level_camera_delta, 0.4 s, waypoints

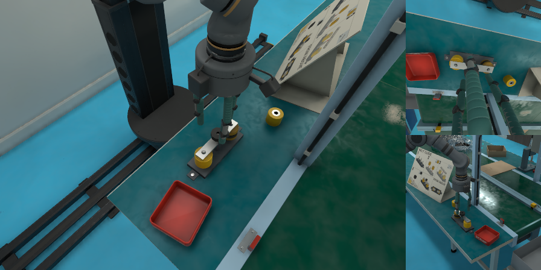R 39 436 337, -1 100 0, -23 0 97, 66. Camera 1299, 1 82 57, 100 -1 0

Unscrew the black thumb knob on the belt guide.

R501505498500499500496
